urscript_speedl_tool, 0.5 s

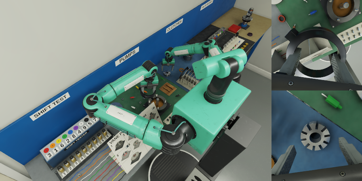R 281 1211 1262, 0 100 0, -100 0 2, 86. L 64 908 742, 0 100 0, 99 0 12, 61. Base. Camera 1273, -2 77 64, 100 2 0

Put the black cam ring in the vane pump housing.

speedl(in_tool([0.000, 0.000, 0.000, 0.00, 0.00, 0.00]), a=5) # right
rq_move(56) # right
speedl(in_tool([0.151, 0.138, 0.125, 0.01, 0.00, 0.36]), a=5) # left
rq_move(98) # left
set_base([0.000, 0.000, 0.000])
